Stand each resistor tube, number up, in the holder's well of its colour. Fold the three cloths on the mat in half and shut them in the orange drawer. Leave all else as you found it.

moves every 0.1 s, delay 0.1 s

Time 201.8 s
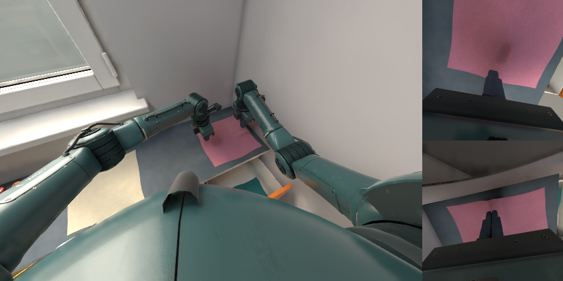C551 R537635379513599510546503411001e555587303 L493634359513599510546503411000e436569299 E492552

R498501499499500501510 L501502500499500501511
R495502499498500503540 L502503501498500503540
R491504497495500507540 L504505503495499507540
R489506496494500509540 L505506503493499509540
R491508497495499508534 L505508503494500507534
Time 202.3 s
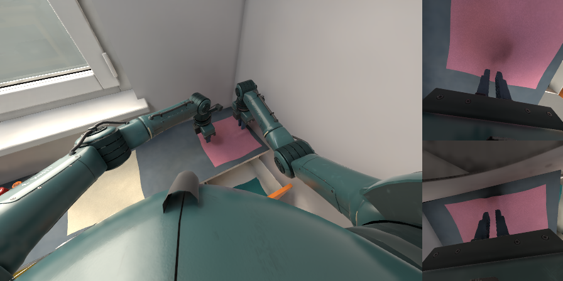C551 R535636378509599506546502411019e555586304 L494635360508599507546502411018e442567300 E492552

R494510498496499505500 L502510501497500505500
R497509499498500502500 L500509500
R499506500 L500506500500500501500
L500503501
hold
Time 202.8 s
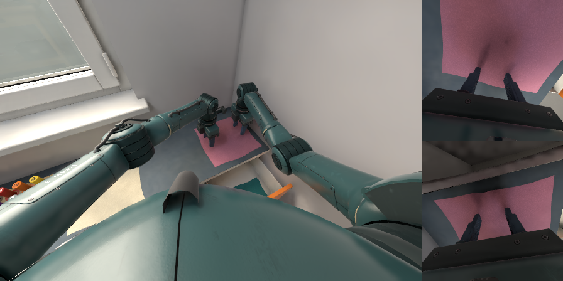C551 R533640377501600500546500411053e553585305 L495639360500600501546500411052e455565299 E492552

hold
hold
R500502500 L500502500
R500505500 L500504500
R500506500 L500506500
R500506500 L500506500
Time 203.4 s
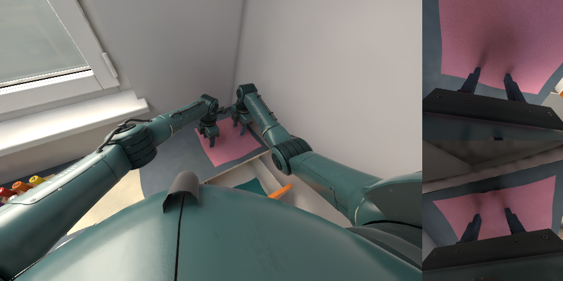C551 R533641377501600500546500411053e553585305 L495640360500600501546500411052e456566299 E492552

R500506500 L500506500
R500506500 L500505500
R500506500
hold
L500504500
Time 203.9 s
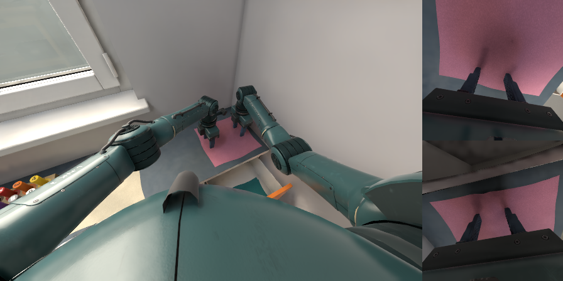C551 R533643378501600500546500411053e552585306 L495642361500600501546500411052e458566299 E492552

R500505500
hold
R500504500
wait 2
R500504500500500500492 L500504500500500500492
hold
R500505500 L500503500
hold
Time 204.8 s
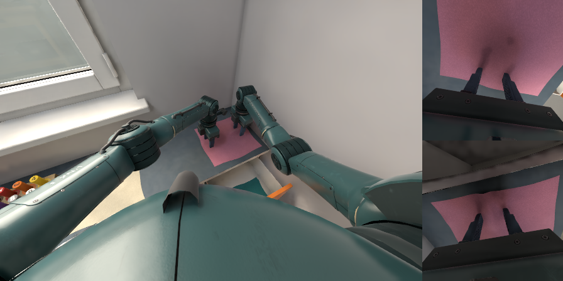C551 R533643378501600501546500411045e552585305 L495642361500600501546500411045e458566299 E492552

R500505500500500501495 L499504500500500500496
R500504500
hold
R500501501 L500501501
hold
hold
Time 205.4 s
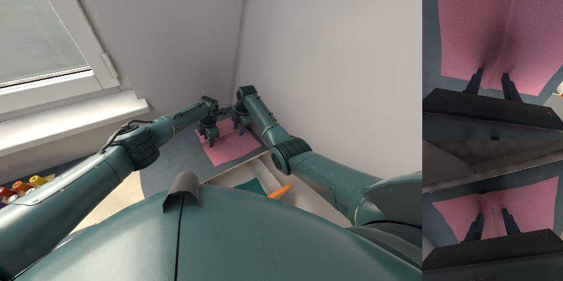C551 R533643378500600500546500411041e553585305 L495642360500600501546500411041e457566299 E492552

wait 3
R500502500 L500502500
R500504500 L500503500
L500504500
hold
R500505501
R500505501500500500496 L500504500500500500494
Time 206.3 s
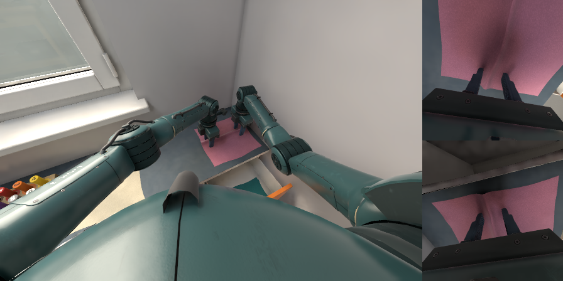C551 R533643378500600501546500411041e553585305 L495642361500600501546500411041e458566299 E492552

hold
R500504500500500500494
hold
R500504500500500500497 L499504501500500500496
R500505500
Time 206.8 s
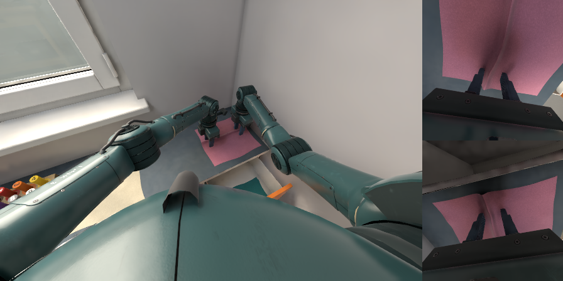C551 R533643378500600500546500411036e552585306 L496642361500600501545500411036e458566299 E492552

R500505500500500500492 L500503501500500500492
hold
R500504500500500500497
L500504500500500500497
R500505500
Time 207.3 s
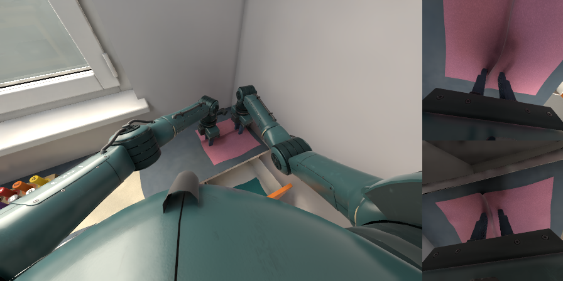C551 R533643378501600501546500411024e552585306 L496642361500600501545500411026e458566299 E492552

hold
R500505500500500501490 L499503500500500500495
R500504500500500500490
R500504501500500500495 L499504501500499500491
L499504501499499500490
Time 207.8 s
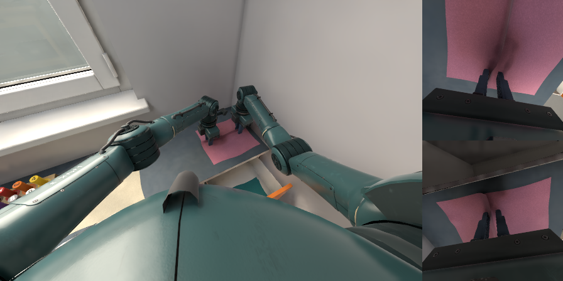C551 R533643378500600501546500411015e553585305 L496642361500600501545501411019e457566299 E492552

R500505501500500500488 L499504500499500500494
L500504499500500500495
R500504499
hold
R500505498
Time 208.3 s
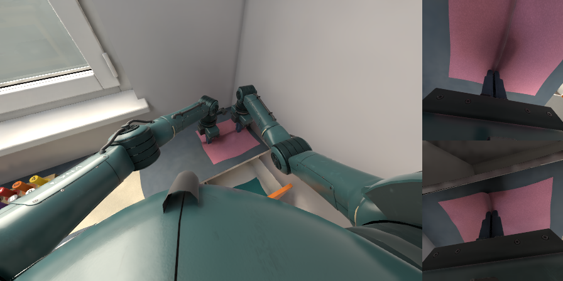C551 R533643378500600501546501411002e552584306 L495642361500600502546501411002e458566299 E492552

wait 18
R501506498
hold
R501505498
R501505498499500500500
hold
hold
hold
hold
hold
hold
hold
R501506498
hold
R501505498
hold
hold
hold
hold
hold
R501506498
hold
R501505498
hold
hold
hold
hold
hold
R501506498
hold
hold
R501505498
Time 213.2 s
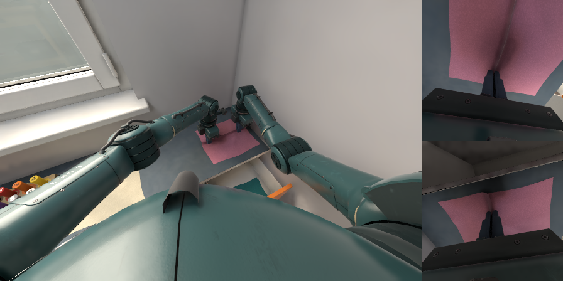C551 R533643378500600501546501411002e552584306 L495642361500600502546501411002e458566299 E492552

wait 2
R501503497 L501501498
R501499497500500500500 L501498497500500500500
R500493496501500501500 L501492497501500501500
R500485497503500501500 L501485498502500501500
R500481497503500501500 L501481499503500501500
R500481497503500501500 L501481499504500501500
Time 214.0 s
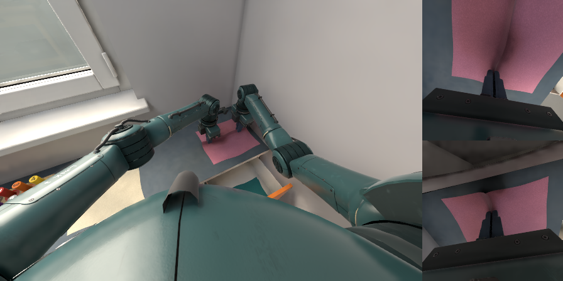C551 R532640377499600503546503411002e554587303 L496638360499600503546503411002e453566300 E492552

R500482497504500501500 L500482497505500501500
R500481497506500501500 L501482496505500501500
R500481496506500502500 L500481496506500502500
R501481496506500502500 L501481497506500502500
R501482496506500502500 L500482497506500502500
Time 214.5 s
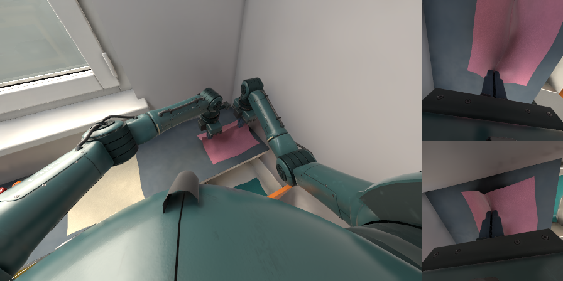C551 R532629375497599512546512412002e557591299 L496628359497599512545512412002e444565301 E492552

R501481496506500501500 L501482496506500501500
R501482495507501502500 L501481495506501502500
R501481495507501502500 L501481495507501502500
R501482494507500502500 L501482495507500503500e491491502
R501482495507500502500 L500483494507500503500e492490503
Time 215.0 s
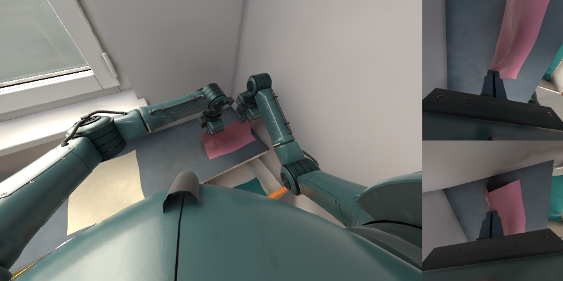C551 R533619373493597524545524414002e560595295 L497618357494597524544524414002e438562302 E492552

R502483494507500503500 L501482494507500503500
R502484495507500503500 L501483494507500502500
R501488496505500502500 L501487496505500502500
R500492498503501501500 L500493498503500501500
L500497499
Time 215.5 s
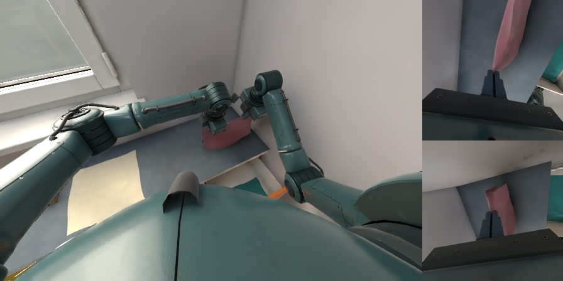C551 R533611370489593535543536418002e562598291 L497609354490593536543537417002e434558303 E492552

R500499499501500500500
L500500500
hold
hold
hold
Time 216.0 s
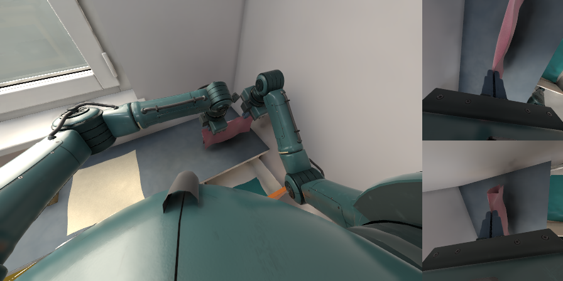C551 R533610370489592537543538418002e563598290 L497608353490592537543537418002e434558303 E492552

hold
hold
hold
hold
R501500497 L501500497501500500500
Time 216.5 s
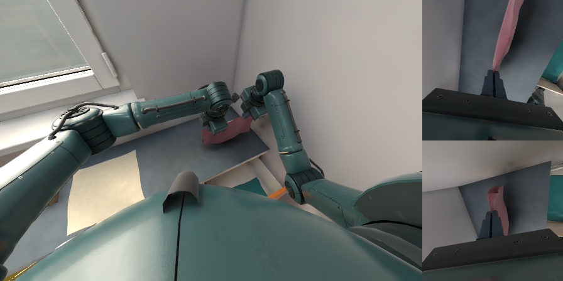C551 R533610370489592537543538418002e563598290 L497608353490592537543537418002e434558303 E492552

R503500493501500500500 L503499492
R506500485502500501500 L505499485502501501500
R508499479503500501500e513510481 L508499479503501502500
R509498475504500501500 L509499475504500502500
R509498474504500501500 L510498474504500501500
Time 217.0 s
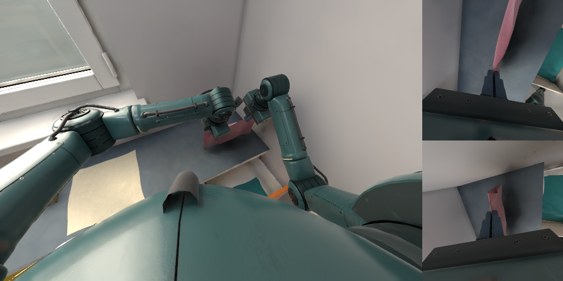C551 R536609364488591539542540419002e566601285 L499608348489591539542540418002e434559303 E492552

R510499474503501501500 L509498474504500501500
R510499474503501501500 L509498474504500501500
R510499474504500501500 L510499473503500501500
R510499474504500501500 L510499473503501501500
R510501474503500501500 L509501474503501502500
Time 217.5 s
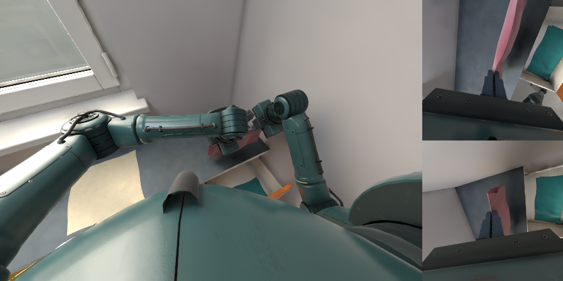C551 R541608350487588546541547422002e571606271 L504607334487588546541547422002e437561302 E492552

R509503474502500501500 L509502475503500502500
R510505475502500501500 L510504475503500501500e514503499
R510507475502500501500 L510507475502500501500e514499500
R510510476502500501500 L510510476501500501500e515496501
R509514478502500501500 L509514478501500501500e515500499
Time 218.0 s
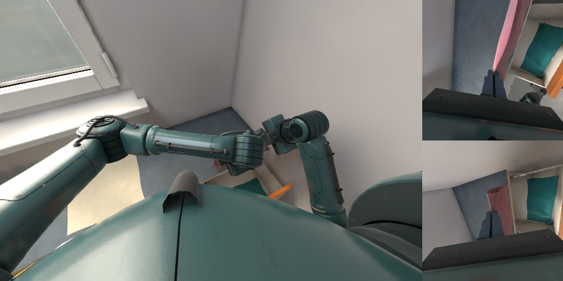C551 R546610337485585550540552424002e576609254 L510609320486585551539552424002e443563302 E492552

R507520483502500501500e509497462 L507519483502500501500
R505524488502500501500 L505523488503500502500
R503527494503500502500 L503526493503500502500
R501528498503500502500 L501527497503499502500
R501528500503500502500 L500528499502499502500
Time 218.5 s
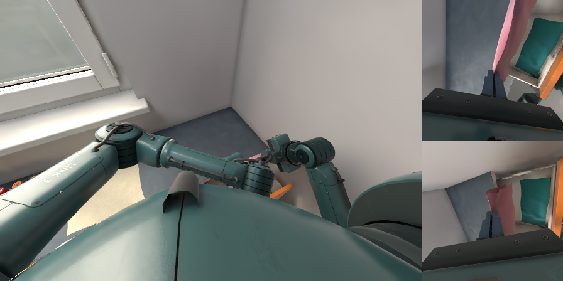C551 R549621329483583553538555426002e580608235 L513619312483582554538556426002e450566300 E492552

R501528500503500502500 L501528500502500501500
R500528500503500502500 L500528500503500501500
R499528501503499502500 L500528501503500502500
R498527503504499502500 L499528503504500502500
R498527505505500503500 L498527505505500502500
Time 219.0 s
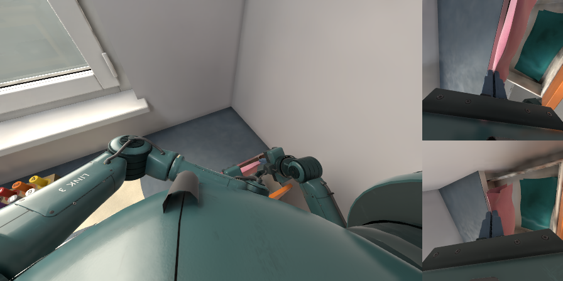C551 R549636329480579557537560429002e578606226 L513634312480579558537561430002e453573296 E492552

R496526508506500503500 L496526507505500503500
R495526510506500503500 L495525510506500503500
R494525511507500504500 L495525511506500503500e504516488
R494524513507500504500 L495524512507500503500e501520485
R493521515506500503500 L493522514506500503500e499519485
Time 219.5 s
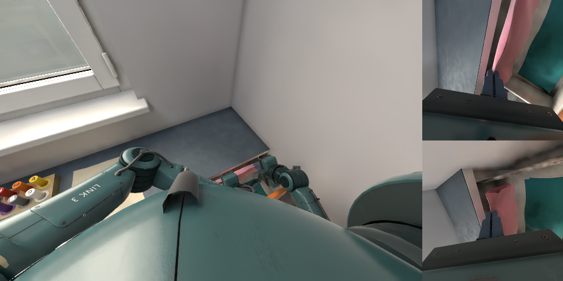C551 R547650333475572565533569436002e575607224 L511648317476572565533569436002e456579291 E492552

R492518516505500502500 L492518516505501502500e497515488
R493513513503500502500 L493513513503501501500e497511491
R496508508502500501500 L496508508502500501500e498508493
R498503503
L500501501
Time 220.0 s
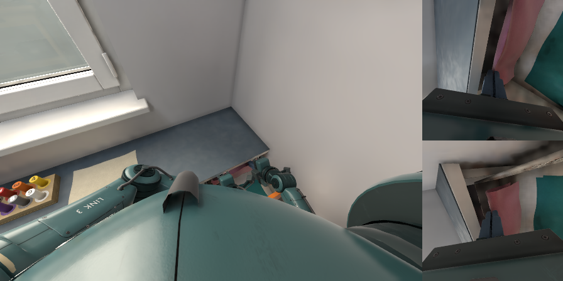C551 R544658340472566570530575442002e573608229 L508657323473565571530575442002e456587285 E492552

R500500500
hold
hold
hold
hold
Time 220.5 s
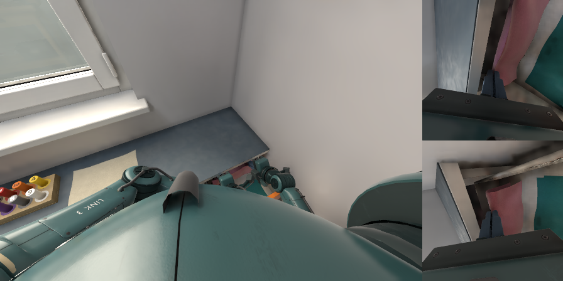C551 R544658340473565571531576442002e573608229 L508657323473565571530576442002e456587285 E492552

hold
hold
hold
R500501499499500500500 L500501499
R501503498498500499500 L501503498498500499500
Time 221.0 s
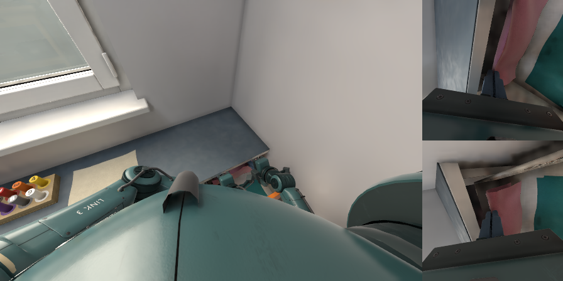C551 R544658340473565571531575442002e573608229 L508657323473565571530576442002e456587285 E492552

R502507496497500498500 L502507496496500498500
R503510495495500498500 L503510494494500497500
R504512494493500497500 L503512493494500497500
R504512494493500496500 L503512494493500496500
R504513492492501496500 L504513493492500496500
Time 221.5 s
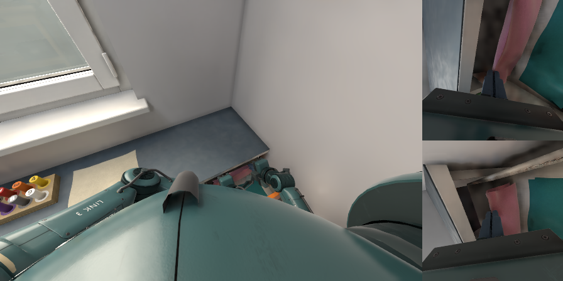C551 R545662338475571565533570437002e572609230 L509661321475571566533570437002e455588284 E492552

R504512492492501496500 L505512492492500496500
R505511491491500495500 L505511490491500495500
R506510489489500495500 L506509489489500494500
R506508488489500494500 L506509488489501494500
R506508487489500494500e502501506 L506508488489501494500
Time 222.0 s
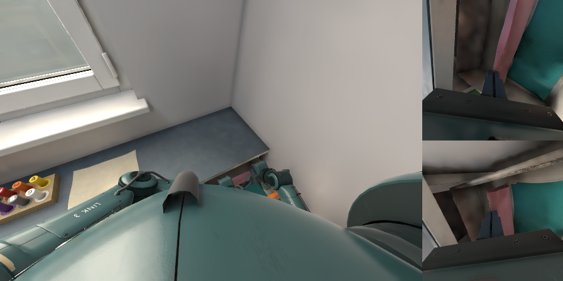C551 R547668333481583553538556427002e571610231 L511667317482583553538556426002e453590283 E492552

R506508487488500494500 L506508487489500494500
R507508488488500494500 L507508487488500494500
R506508488488500494500 L506509487488500494500
R506509488488500494500 L506509488488500494500
R506508488488500494500 L506508488488500494500
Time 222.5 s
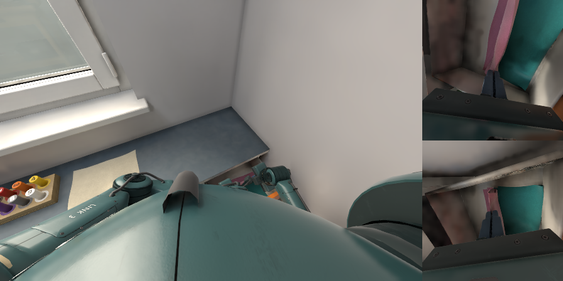C551 R551672327491593535543535417002e571610235 L514671310492593535543535417002e450591282 E492552

R506507489488500494500 L506507489488500494500e498500500
R504506491491500495500 L504506492491500496500
R502504495495500497500 L502504495495500498500
R501502497
R500500499499500500500 L500500499499500499500
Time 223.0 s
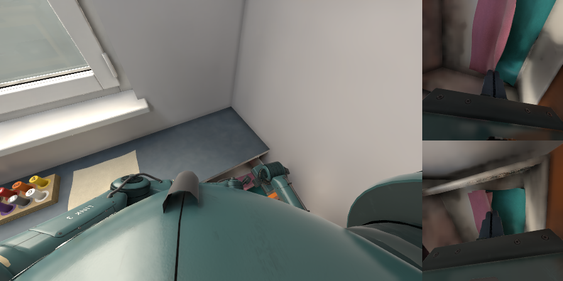C551 R553676322500598519546517413002e570611239 L517675305500598519545517412002e449592281 E492552

R500500500
hold
hold
hold
R500501500499500500500 L501501500499500500500
R501502499498500499500 L501502499498500499500
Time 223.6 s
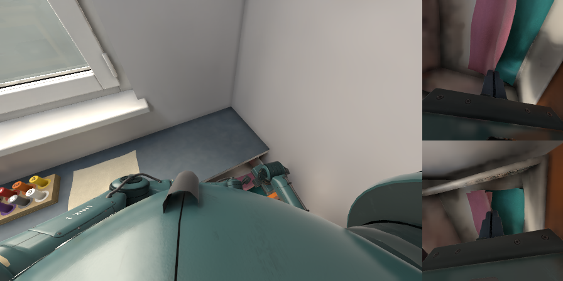C551 R553676322500598518546516413002e570611240 L517675305501598518545516412002e449592281 E492552

R502503497496500498500 L502504497496500498500
R502504495494500497500 L502505495495500497500
R502506495494500497500 L503505494494500497500
R502506495494501497500 L502505495494500497500
R502504496495501497500 L502504497495500498500
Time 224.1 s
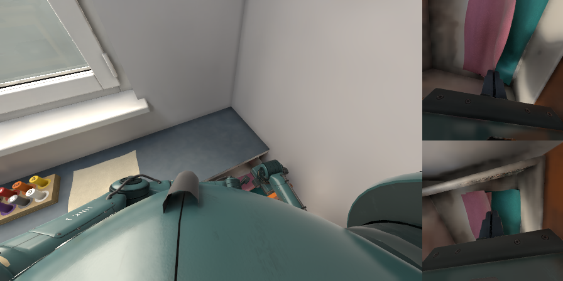C551 R554678320503599510546508412002e569611242 L518677303504599511546508411002e449593280 E492552

R502503497497500498500 L501503498497500499500
hold
R500500500499500500540 L500501499499500499540
R500500500499500500540 L500500500500500499540
R500500500500500500540 L500500500500500500540
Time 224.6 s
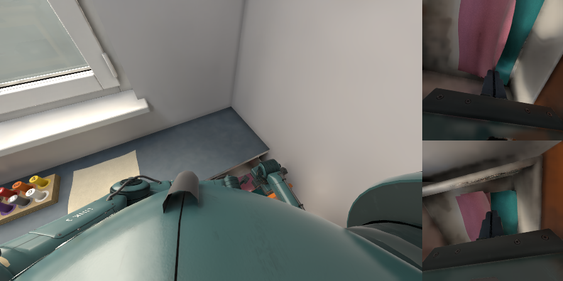C551 R555679319506600505546502411003e569611244 L519678302507600506546502411004e449594280 E492552

R500500500500500500534 L500500500500500500532
hold
hold
hold
hold
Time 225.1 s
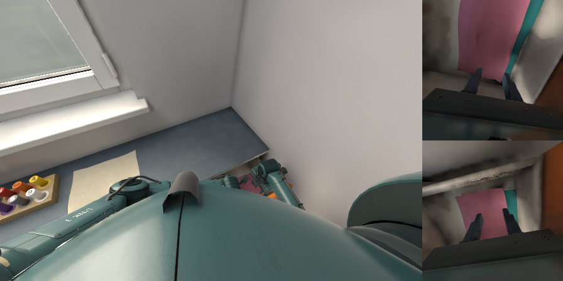C551 R555679319506600505546502411046e569611244 L519678302507600506546502411046e449594280 E492552

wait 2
R500499500 L500499500
R500495500 L500495500
R500490500501500500500 L499490501501500501500
R499481501 L499481502
R499473502502500501500 L498472503501500501500
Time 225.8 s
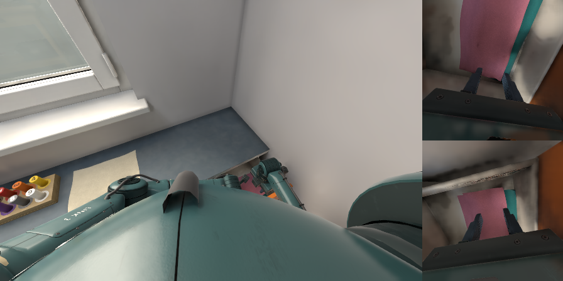C551 R555676319506600506546502411046e569611244 L518675302506600506546503411046e448593280 E492552

R498467505503500502500 L497467504503500502500
R497466506505500503500 L497466506505500503500e492488514
R496466507507500503500 L497466507507500504500e495486514
R496466507508500504500 L495467508508500504500
R496465508507500504500 L495466508508500504500
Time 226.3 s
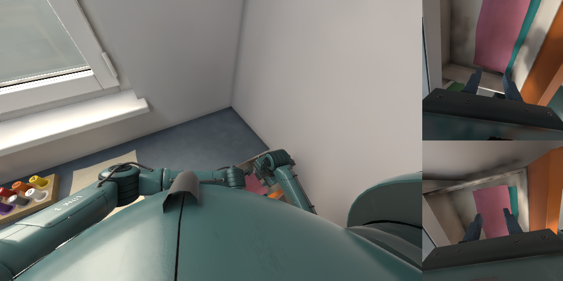C551 R553659322502599515546512412046e570611241 L517658305502599515545512412046e444588286 E492552

R495466508507500504500e504499501 L495466509507500504500
R495467509507500503500 L496467509506500504500
R496470508506500503500 L496469508506500504500
R497477506505500502500 L497477506505500503500
R498486504 L498486504503500501500
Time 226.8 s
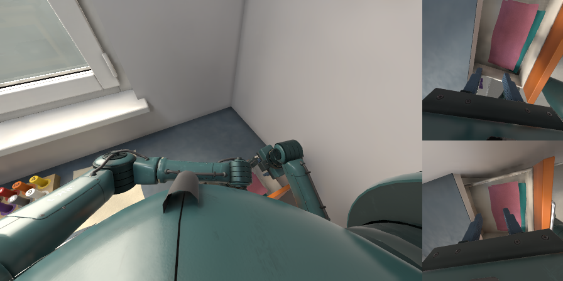C551 R551642326495596527544526414046e571611242 L515641309496596527544526414046e442581292 E492552

R499493502501500501500 L499493502
hold
hold
hold
R500498500 L500498500
R500492500e501491500 L500492500e501489501
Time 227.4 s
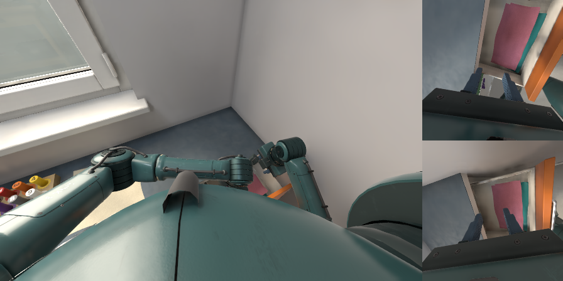C551 R550639327494596528544528415046e571611242 L514638310495596528544528415046e442580293 E492552

R500483500e501482500 L500483500e501480501
R500478500e501477500 L501478500e501476501
R500479500e500478500 L500478500e501478500
R500483500e500482499 L500483500e501482499
R500491500e500490499 L500492500
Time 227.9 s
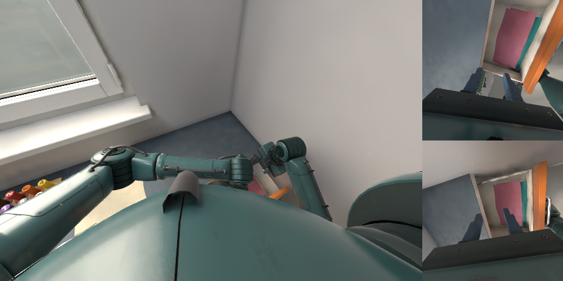C551 R550639327494596528544528415046e571612243 L514638310495596528544528415046e442580293 E492552

R500498500
hold
hold
hold
R496499502 L495499503
R491499505499501500500 L490499508499502501500
